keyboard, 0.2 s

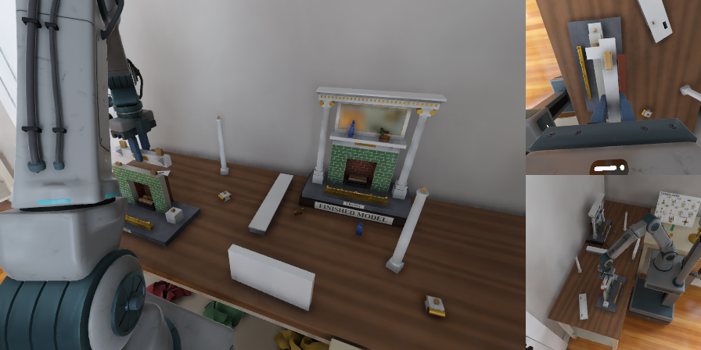R -355 328 656, 0 100 0, 40 0 91, 21. Base. Camera 525, -1 52 85, 100 2 0

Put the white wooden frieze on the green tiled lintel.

> a13 f2 s7 x21
